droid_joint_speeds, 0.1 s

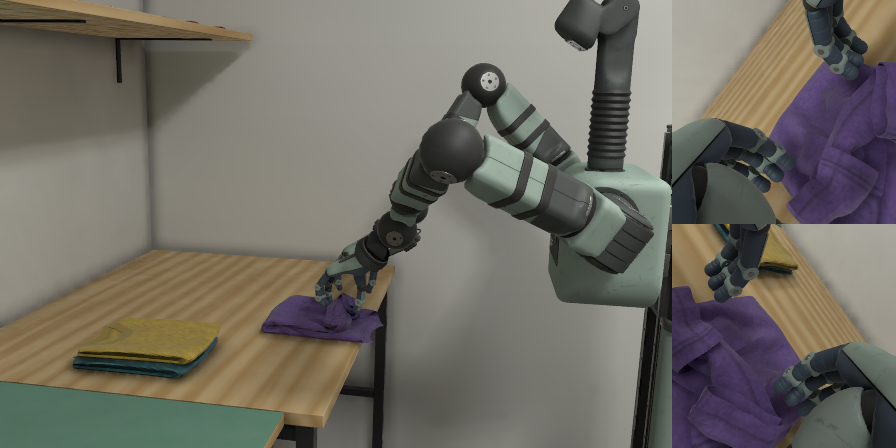R joints 142 -1 20 118 7 19 -1, 514 -57 71, 10 10 -99, 96 25 12, 47, tips 13 9 104, 18 69 105, 3 69 105, -10 70 102. L joints 122 27 55 117 42 23 -20, 516 60 72, 9 -11 -99, -96 26 -12, 47, tips 12 -9 104, 18 -69 105, 3 -69 105, -10 -70 102. Torso joints 595. Base. Camera 277 1363 497, 19 -96 -20, -98 -20 2

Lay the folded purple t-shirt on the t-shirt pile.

[-0.05, 0.07, -0.01, -0.40, -0.05, -0.78, -0.03, 0.37, 0.000, 0.000, 0.000, 0.000, 0.000, 0.000, 0.000, 0.015, 0.000, 0.000, 0.000, 0.000, 0.02, -0.12, 0.06, -0.46, 0.11, -0.77, -0.07, 0.37, -0.001, 0.018, 0.000, 0.000, 0.000, 0.000, 0.000, -0.009, 0.000, 0.000, -0.015, 0.000, -0.002, 0.000, 0.000, 0.00]
